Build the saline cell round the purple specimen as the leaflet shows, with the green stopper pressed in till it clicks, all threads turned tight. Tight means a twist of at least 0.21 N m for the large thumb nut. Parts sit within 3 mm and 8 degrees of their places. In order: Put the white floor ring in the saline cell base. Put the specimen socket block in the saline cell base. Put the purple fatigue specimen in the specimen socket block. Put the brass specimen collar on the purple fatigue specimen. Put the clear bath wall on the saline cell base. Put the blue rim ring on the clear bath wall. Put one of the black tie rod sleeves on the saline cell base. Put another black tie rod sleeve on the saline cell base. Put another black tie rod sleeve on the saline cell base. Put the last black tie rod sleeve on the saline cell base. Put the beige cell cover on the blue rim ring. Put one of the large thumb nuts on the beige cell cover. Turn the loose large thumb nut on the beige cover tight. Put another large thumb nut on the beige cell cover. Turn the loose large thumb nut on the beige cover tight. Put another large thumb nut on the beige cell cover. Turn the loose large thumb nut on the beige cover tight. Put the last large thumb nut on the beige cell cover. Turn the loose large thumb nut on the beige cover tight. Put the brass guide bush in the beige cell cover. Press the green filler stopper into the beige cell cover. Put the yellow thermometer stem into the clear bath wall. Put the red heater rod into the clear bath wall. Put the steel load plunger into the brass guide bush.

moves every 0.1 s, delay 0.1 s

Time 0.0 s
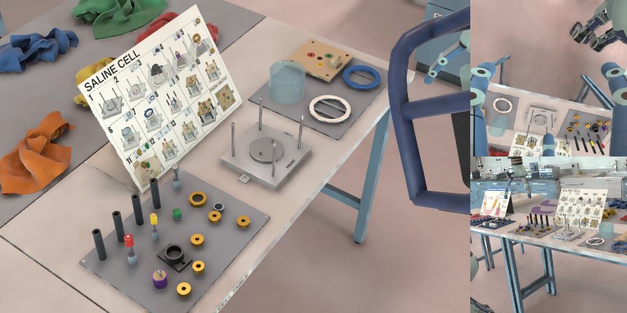C545 R611684480500600500422500437142t500418647i571541647m429541647e598614394

hold
B502498501
B507494504
B514489508
B520484512
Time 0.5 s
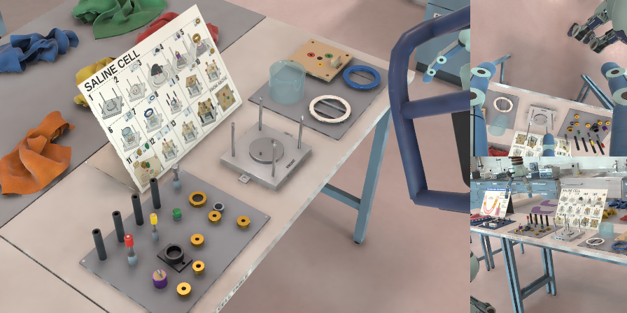C545 R610683484500600500423500436142t500418647i571541647m429541647e598614397

B527478516
B533474519
B537471521
B540468523
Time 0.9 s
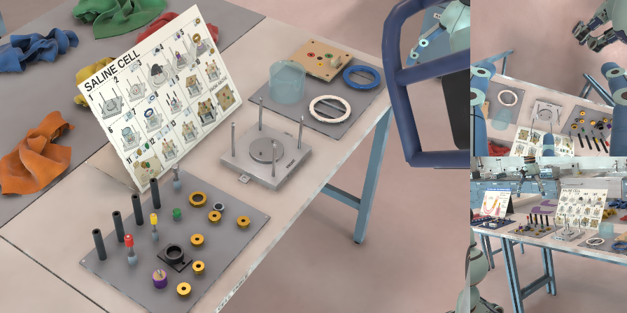C545 R604684502500600500427500432142t500418647i571541647m429541647e597614414

B543465525
B544465526
B544465526
B542466525
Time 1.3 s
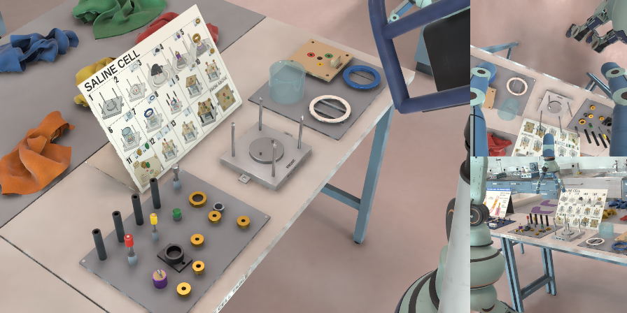C545 R593684526500600500432500426142t500418647i571541647m429541647e593614438

B540468524
B538470522
B533474519
B528478516
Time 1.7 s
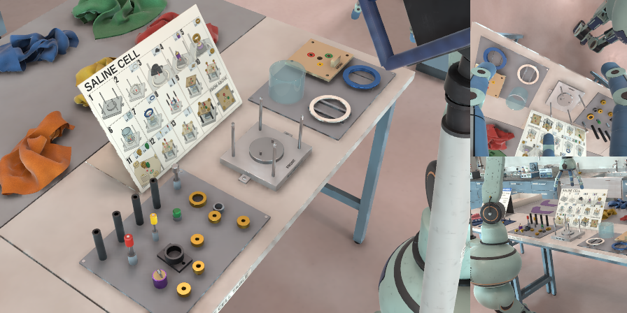C545 R582684547500600500437500422142t500418647i571541647m429541647e588614459

B522482513
B516487509
B509493505
hold
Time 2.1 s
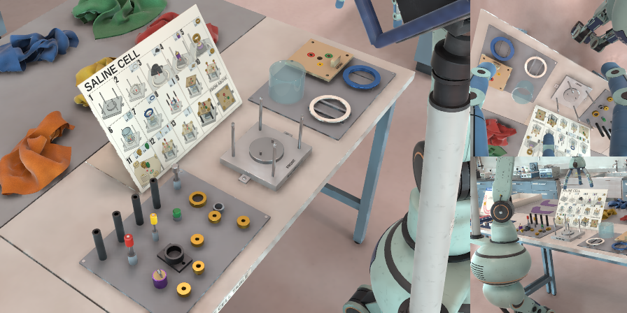C545 R577684556500600500440500420142t500418647i571541647m429541647e585614468

hold
hold
hold
hold
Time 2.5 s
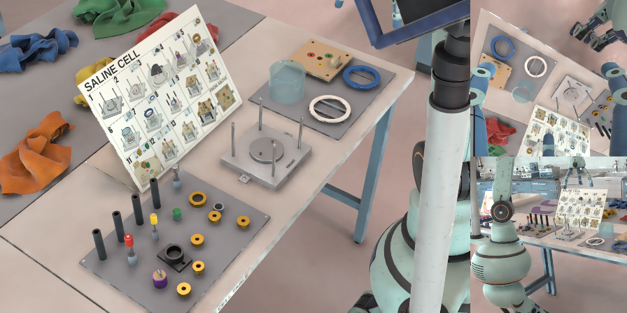C545 R577684555500600500440500420142t500418647i571541647m429541647e585614468

hold
hold
R500492500t500503500i497498500m503498500
R499487502500501500500t500505500i496498500m504498500
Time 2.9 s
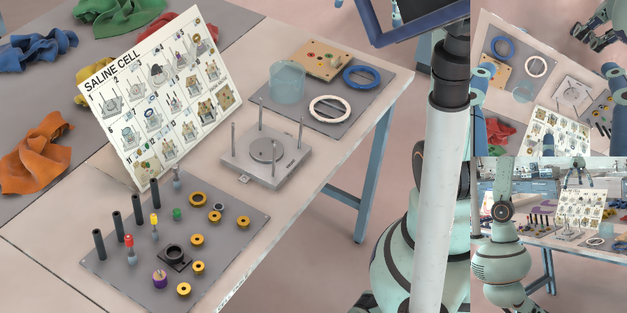C545 R577682555500600500440500420142t500419647i570540647m430540647e585614468

R496498504500503500500i496498500m504498500
R494514507500504500500t500504500i496498500m504498500
R492526509500506500500t500503500i496498500m504498500
R492534511500508500500t500503500
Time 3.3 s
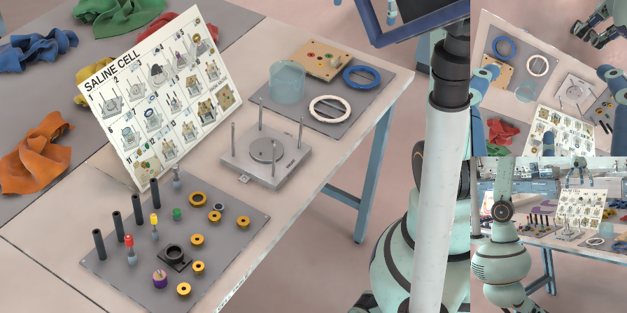C545 R575687558500600500435500424133t500425647i564537647m436537647e585615471

R491541512500510500500t500503500
R489545512500512500500t500502501i496497501m504497501
R489548513501513500500t500514503i480488503m520488503
R489549513501513500500t500504501i493496501m507496501
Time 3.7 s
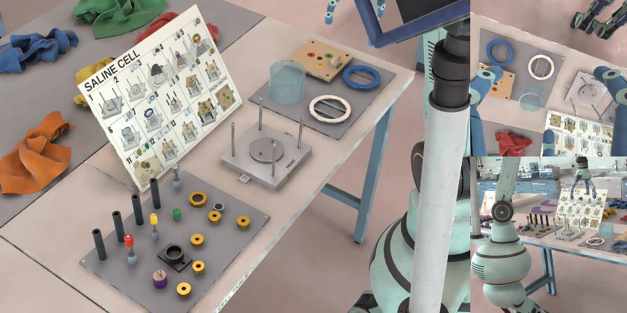C545 R570706564500600500423500436121t500430648i558534648m442534648e582619480

R489549512501513501500t500515501i481489501m519489501
R490549512501512501500t500493497i511507497m489507497
R491549512500510500500
R491550511500509500500
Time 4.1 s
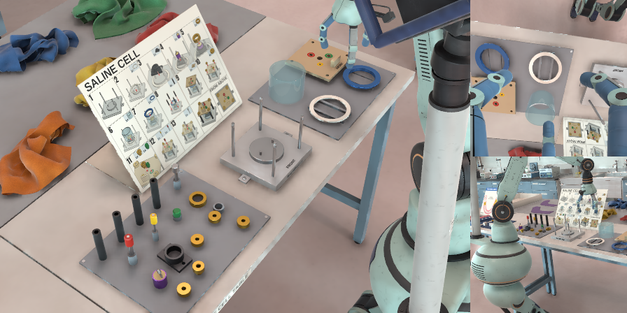C545 R566731570500600499412500453120t500430647i558534648m442534648e579625492

R492550510501508500500t500496499
R493550508501506500500t500499500
R495550505
R497547503501501501500
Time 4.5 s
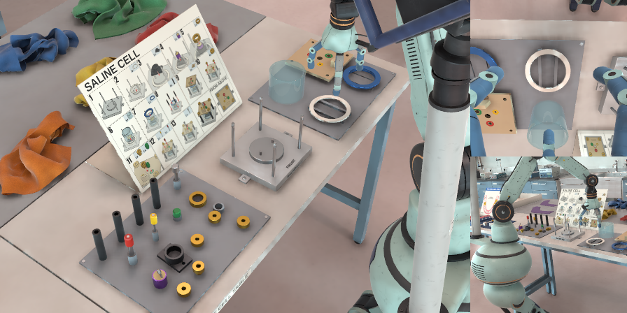C545 R563750572501600499409500459127t500428646i562536646m438536646e575634504

R499540501
R500534500
R500525500
R500518500
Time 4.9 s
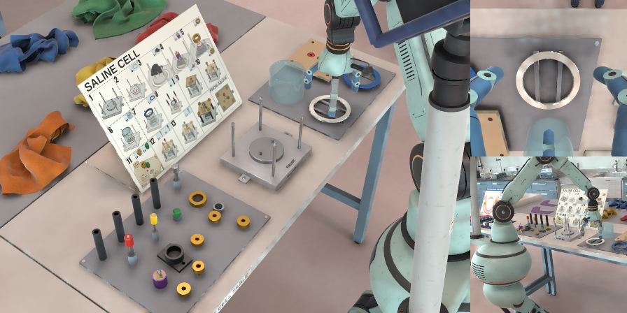C545 R563765573500600500408500460127t500428646i562536646m438536646e573640511

R500510500
hold
hold
R500506499
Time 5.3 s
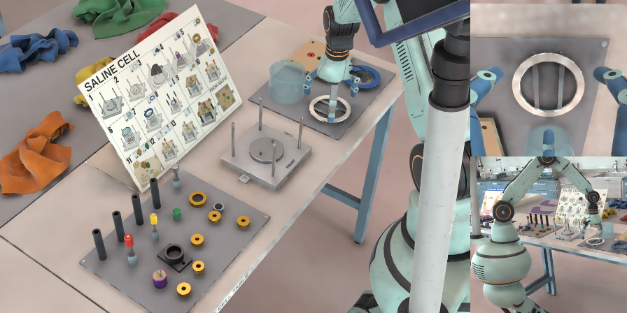C545 R563768573500600500408500460127t500428646i562536646m438536646e573642513

R501513500
R501514500
R500511500
R500506500
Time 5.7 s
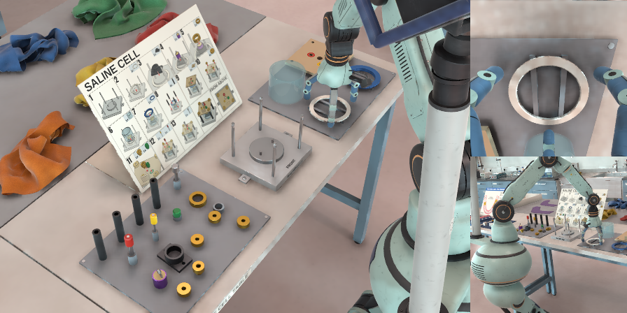C545 R563773573500600500408500460127t500428646i562536646m438536646e572645515

R500502500
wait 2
Rt500507500i495497500m505497500
hold
Ri495497500m505497500
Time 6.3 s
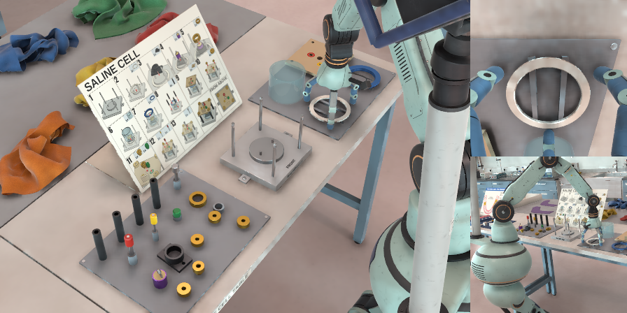C545 R563774573500600500408500460122t500431646i560535646m440535646e572645515

Ri495497500m505497500
Ri495497500m505497500
Rt500501500i495497500m505497500
Rt500502500i495497500m505497500
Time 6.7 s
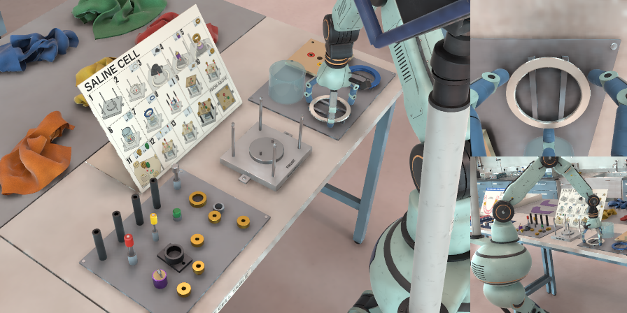C545 R563774573500600500408500460111t500435646i554531646m446532646e572645515

Rt500504500i499499500m501499500
Rt500501501i497498501m503498501
Rt500504501i492496501m508496501
Rt500508501i487493501m513493501
Rt500510500i486492500m514492500
R500499500
R500491500
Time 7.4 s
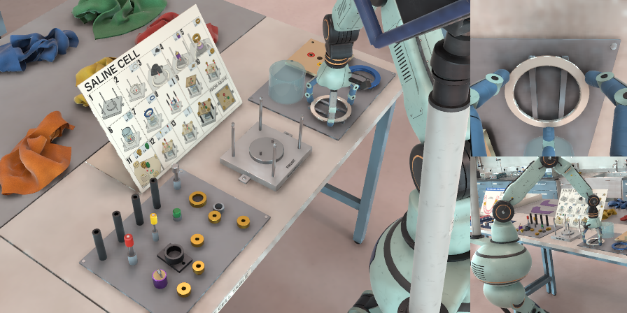C545 R563774573500600500408500460106t500437647i552530647m448530647e572645515

R500481500
R500472500t500509501
R500464500
R498458497
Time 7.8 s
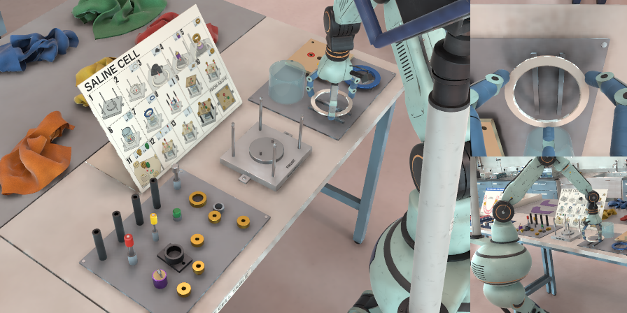C545 R563764573500600500408500460106t500436647i552530647m448530647e574639510

R493456493
R484459484
R475466476
R468475470
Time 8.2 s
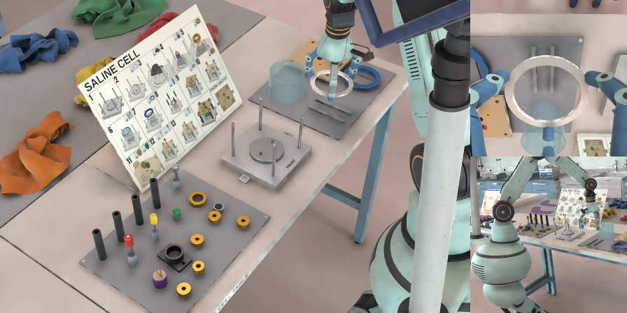C545 R558746568500600501408500460106t500436647i552530647m448530647e574629498

R465483466
R463489465
R462493464
R462497463
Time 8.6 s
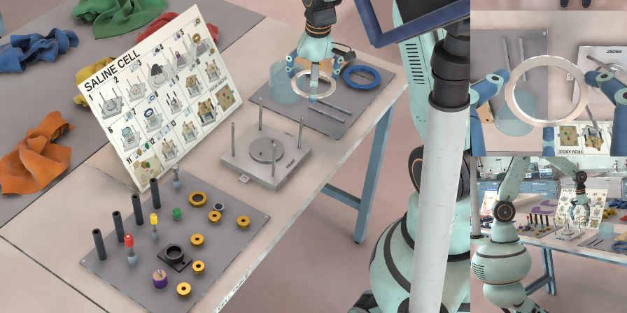C545 R542739553500600501408500460106t500436647i552530647m448530647e570624487

R461500463
R462503464
R465508466
R471516472
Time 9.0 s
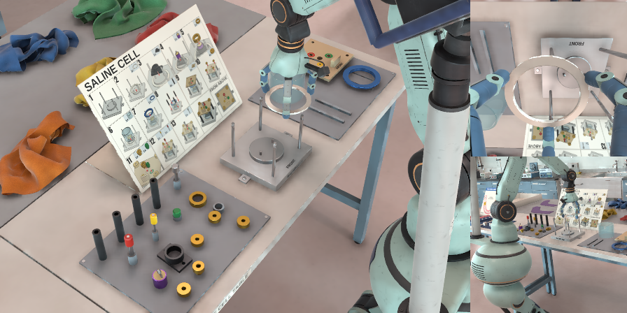C545 R526740538501600501408501460106t500436647i552530647m448530647e566623481

R478524480
R488532489
R496538496
R499537499
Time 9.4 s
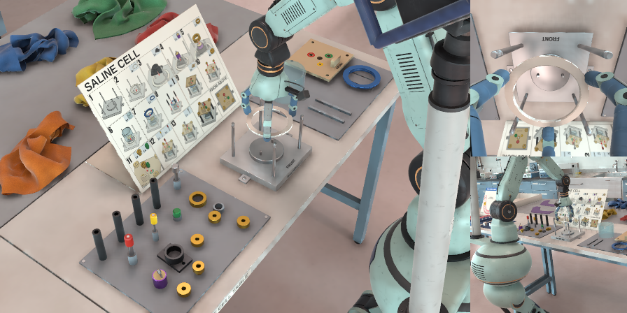C545 R517751530501600500408501460106t500436647i552530647m448530647e558628485

R500533500
R500527500
R500519500
R500509500
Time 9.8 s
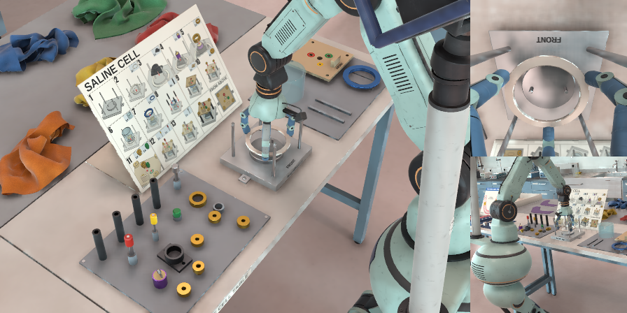C545 R517765530500600500408500460106t500436647i552530647m448530647e553634490

Ri488492500m512493500
hold
hold
R500501500
R500502500
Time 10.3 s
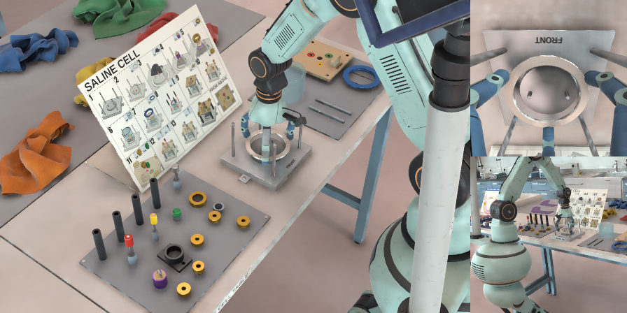C545 R517766530500600500408500460106t500436647i552529647m448530647e553634490

R499504500
R498505500
R498505500
R499505500
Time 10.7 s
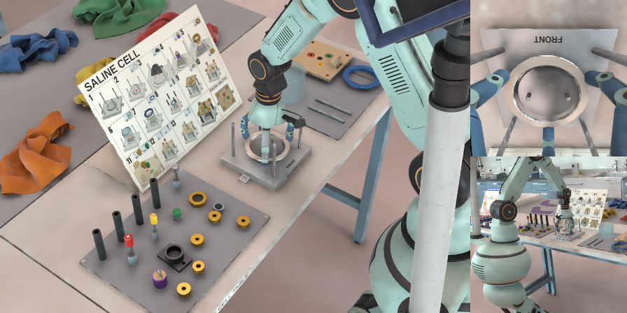C545 R517768530500600500408500460106t500436647i552529647m448530647e552635491

R500505500
R500505500
R500505500
hold
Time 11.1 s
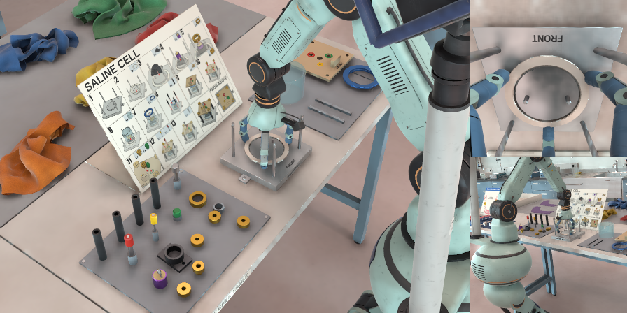C545 R517770530500600500408500460106t500436647i552529647m448530647e551637492

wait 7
Rt500506500i492495500m508495500
R501499500t500501500i498499500m502499500
Rt500498500i501501500m499501500
R500497500t500497500i503502500m497502500
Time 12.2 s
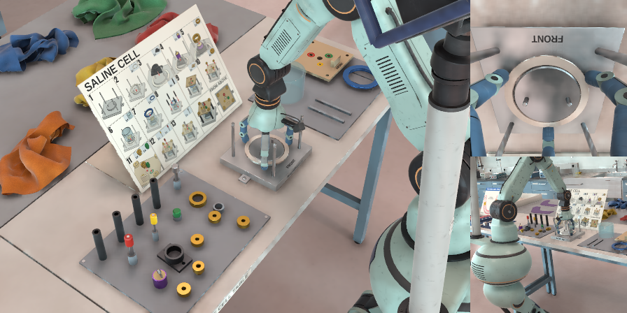C545 R517771530500600500408500460108t500435647i553530646m447530647e551636492

R500492500t500494500i506504500m494504500
R500488500t500493500i509506500m491506500
R500491500t500496500i507504500m493504500
hold
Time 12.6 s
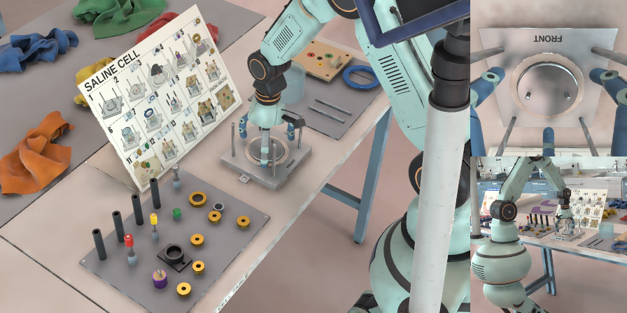C545 R517767530500600500408500460126t500428647i561535647m439535647e553634490

Rt500501500
hold
R500499499t500510500i495497500m505497500
R500491499t500513500i490494500m510494500
R500482500i490494500m510494500
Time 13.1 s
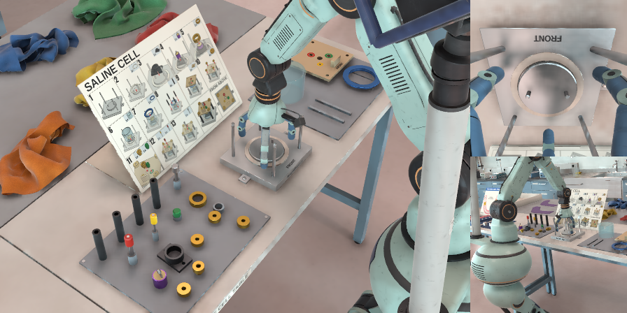C545 R517765530500600500408500460115t500436647i557533647m443533647e553633489

R500473500t500506500i490495500m510494500
R500466500500500499500t500503500i490495500m510494500
R499462498t500503500i490494500m510494500
R496461494t500506500i490494500m510494500
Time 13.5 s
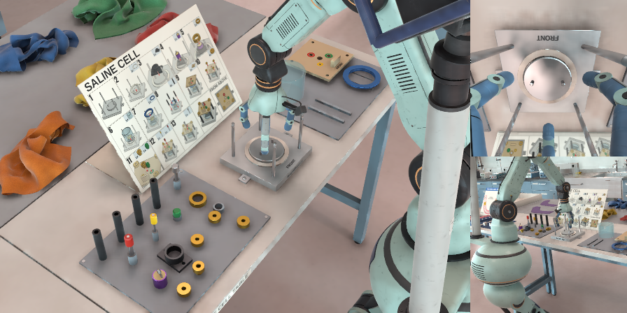C545 R517753530501600500408501460094t500442647i547527647m453527647e559627483

R490466484500498500500t500508500i490494500m510494500
R483474474500497500500t500509500i490494500m511494500
R477481464499496500500t500508500i495497500m505498500
R473489459499495500500t500511500i495498500m505498500
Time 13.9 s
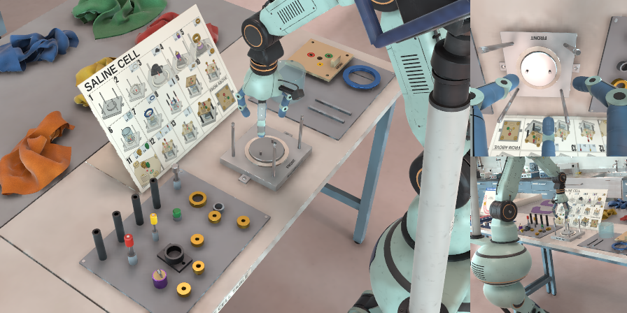C545 R511740521500600501410501457071t500451647i536520647m465520647e563622475

R472495457499493500500t500512500i496498500m503498500
R471499457499492500500t500502500i494497499m506496499
R471501456499492500500t500504500i498499500m502499500
R472503457500492500500t500503499i496498499m504498499
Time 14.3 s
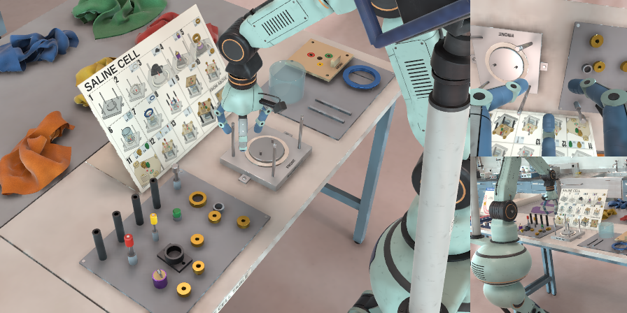C545 R498738502501600500415501448057t500460647i531518646m470517646e559622469

R472505457500491501500t500508498i493496498m507496498
R471507456499491501500t500502500i501500500m499501500
R471508456499492501500
R471509456499492501500
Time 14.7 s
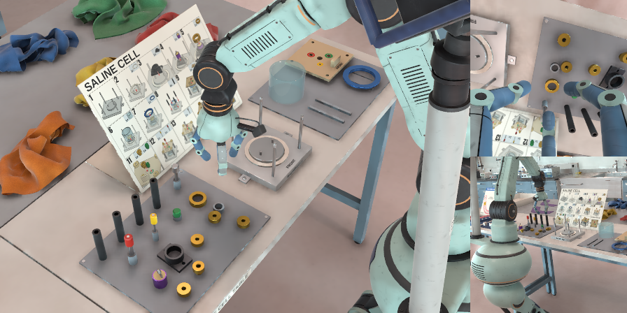C545 R484740481501600501423501436052t500465646i529517646m472517646e552625464

R471510457499492500500
R471511457499493500500
R472514458499494501500
R474517460499494501500
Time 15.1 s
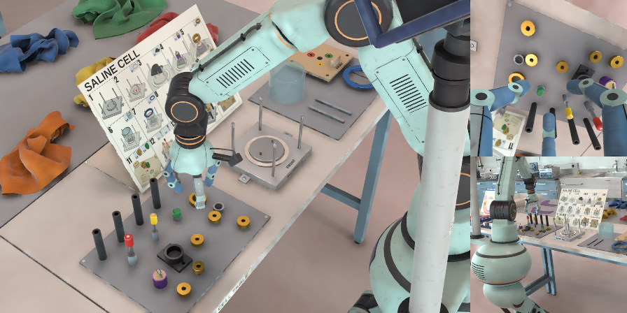C545 R471746462501600500430501428055t500464647i531518646m469518646e541631458

R479521468499496501500
R483525475500498501500
R490528486500499501500
R497530495
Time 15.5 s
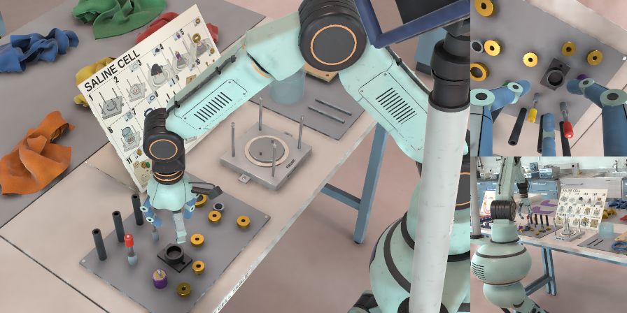C545 R464755451501600501433501425055t500464647i531518646m469518646e532638454

R500525500
R500518500
R500509500
hold
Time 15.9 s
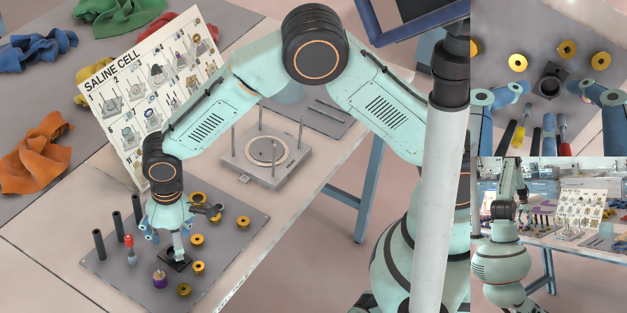C545 R464764451500600500433500425055t500464647i531518646m469518646e528642454

hold
R501509499
R501517498
R500518499
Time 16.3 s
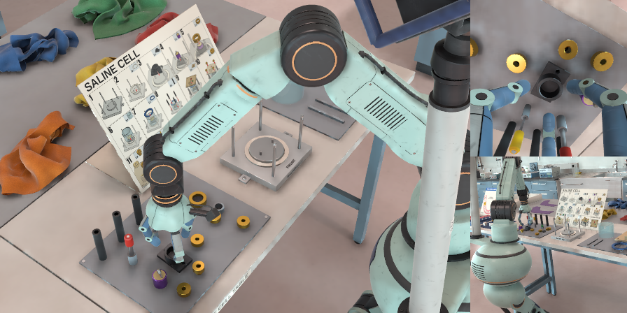C545 R464767451500600500433500425055t500464647i531518646m469518646e527644454

R500514500
R501508500
R500502500
hold
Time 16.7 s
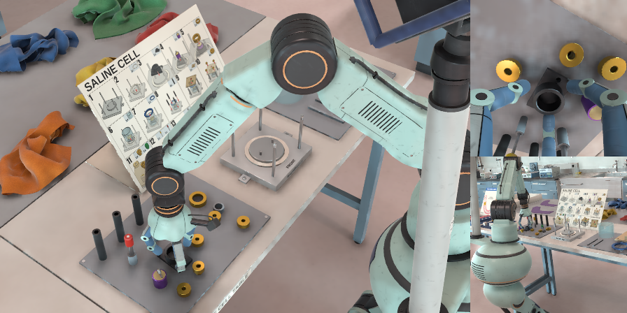C545 R464772451500600500433500425055t500464647i531518646m469518646e525646454

R500500500
Rt500505500i496498500m504497500
hold
Rt500505500
Rt500505500i496498500m504498500
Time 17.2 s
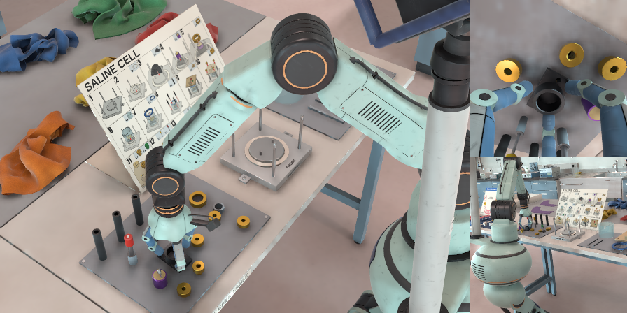C545 R464772451500600500433500425047t500469647i528516646m473516646e525646454

Rt500505500i496498500m504498500
Rt500505500m504498500
Rt500505500i496498500m499500500
Rt500499500i496498500m499500500
Rt500501500i500499500m501499500
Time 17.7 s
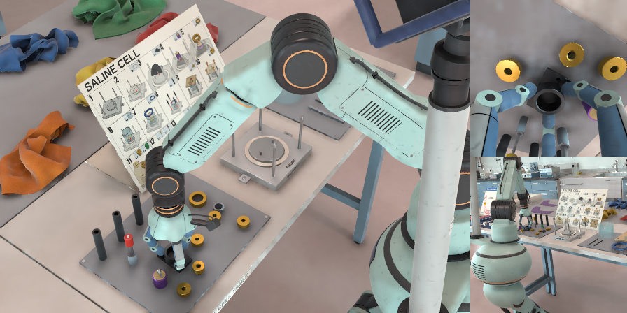C545 R464772451500600500433500425038t500474647i523513646m475514647e525646454

Rt500506498i495497498m508495498
Rt500509497i491495496m511494496
Rt500508497
R500498500t500508497i490495496m510494496
R500491500t500509496i489494495m512493495
R501481501t500510496i488493495m513492495
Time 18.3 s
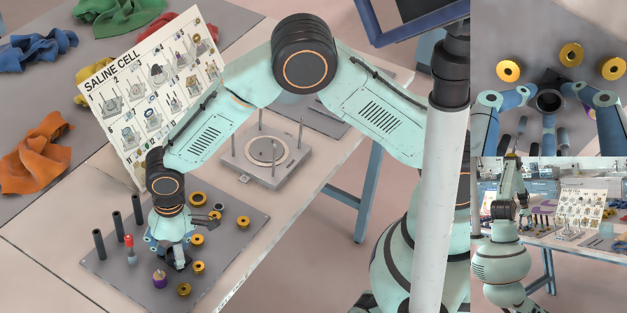C545 R464771451500600500433500425037t500475646i523513646m476514646e526645454

R504471506500501500500t500511496i486493494m515492494
R508466513500504500500t500512495i485492493m516491493
R515466524500509500500t500513495i484492493m517490492
R522470533500513499500
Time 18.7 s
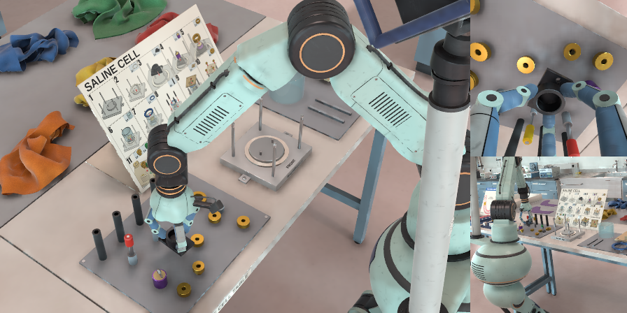C545 R468757456500600500429500430036t500475646i523513646m476514646e534636456

R526475539500518499500
R528480542500522500500
R529485544500524500500
R529487544500526499500
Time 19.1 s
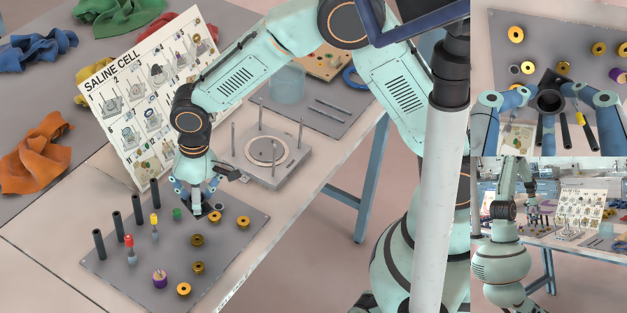C545 R480748474500600500411499455036t500476646i523513646m476514646e546628463

R529489545500529499500
R529492544500529500500
R530494545501530500500
R530494545501530499500
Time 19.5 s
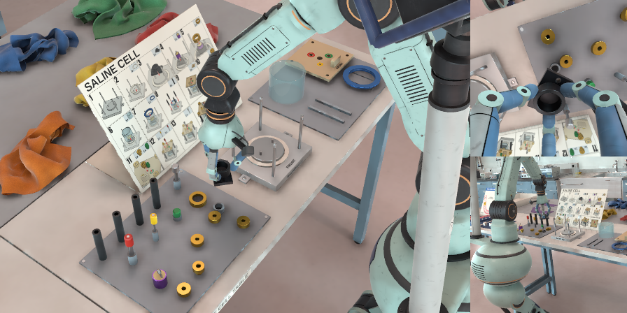C545 R493745494499600499400499498036t500476646i523513646m476514646e555624469

R529496545500529499500
R530498546500529499500
R529502545501526499500
R528505543501523499500
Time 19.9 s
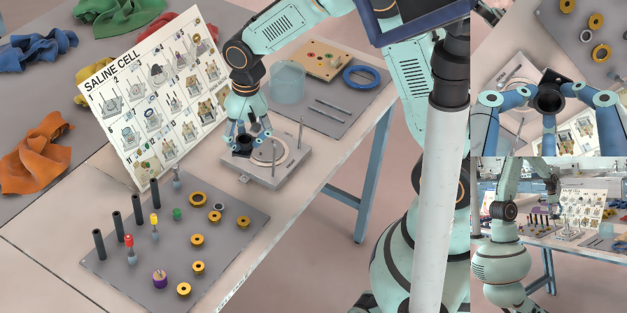C545 R506744513500600499408500539036t500476646i523513646m476514646e560624475

R527512541501519500500
R523519536501514500500i483493493
R516526525501509499500
R509528514501505500500
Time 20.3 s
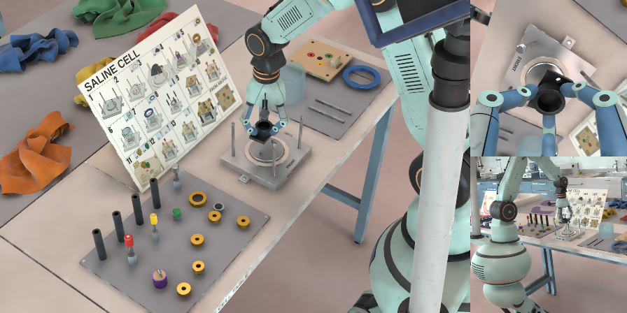C545 R516752528500600499419500559036t500476646i522513646m476514646e559627483

R504525506
R501518501
R500509499
hold
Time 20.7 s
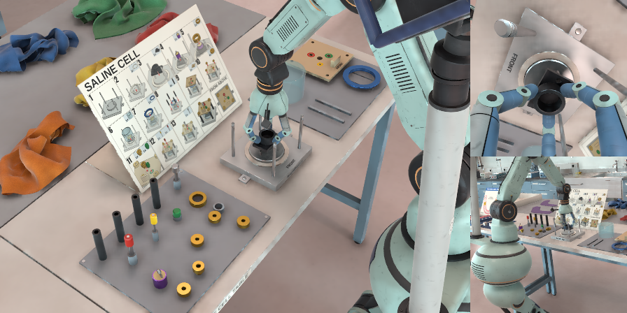C545 R518760530500600500420500561036t500476646i522513646m476514646e556631487

R500499500
hold
R500500500
R499502499499501500500
R499504499
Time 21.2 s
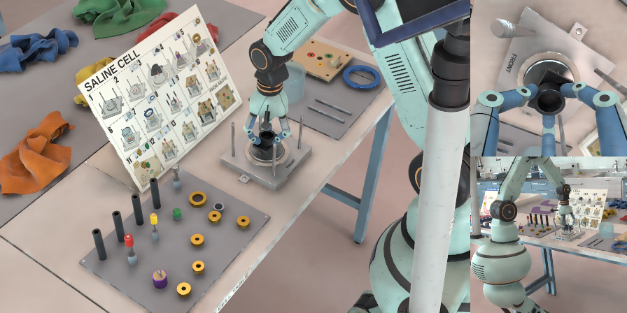C545 R517761530500600499421500561036t500476646i522513646m476514646e556631488

R500504500
R501505500
R500505499
R500505499
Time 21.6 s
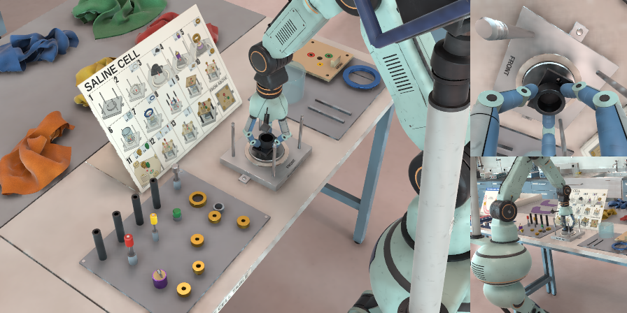C545 R517763530500600499421500561036t500476646i522513646m476514646e554633489

R500504500t500511496m518491492
R500504500
R500502500
hold
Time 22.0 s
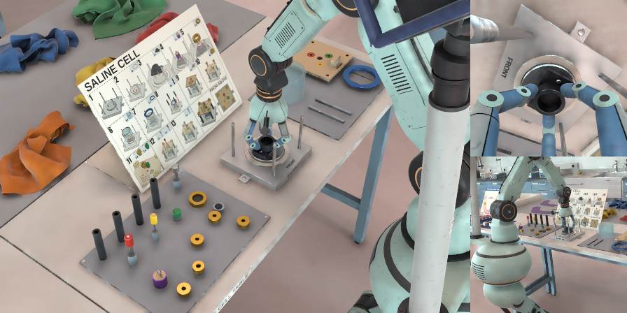C545 R517765530500600499421500561036t500476646i522513646m476514646e554633490

hold
R500500500t500506498i492497497m509495497
R500499500t500499500i499500500m500499500
Rt500498500i502501500m498501500
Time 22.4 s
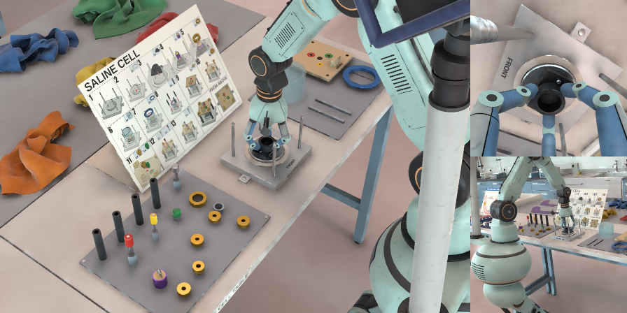C545 R517765530500600499421500561038t500475646i523514646m475515647e554633490

R500497500t500496500i503502500m497502500
R500489500t500492500i506504500m494503500
R500480500t500492500i506503500m495503500
R499470498t500495500i504502500m498501500
